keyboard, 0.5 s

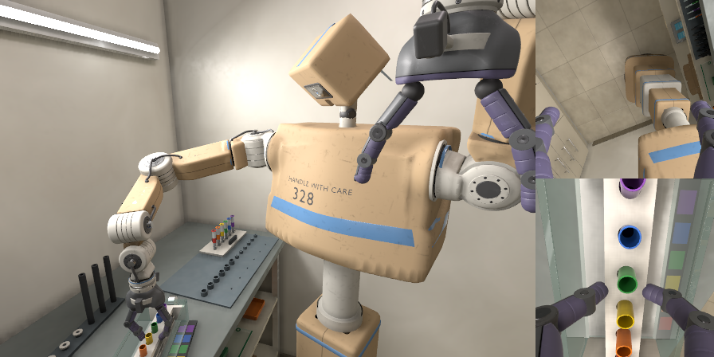R -310 574 604, 1 100 1, 100 -1 1, 33, tips 0 -24 145, 0 25 146. L 167 77 273, 0 100 0, -76 0 65, 126, tips 0 75 146, 0 -74 147. Base. Camera 646, 0 25 97, 100 1 0

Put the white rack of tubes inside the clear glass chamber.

R> f14 x15 thumb 0 -18 12 index 0 23 20
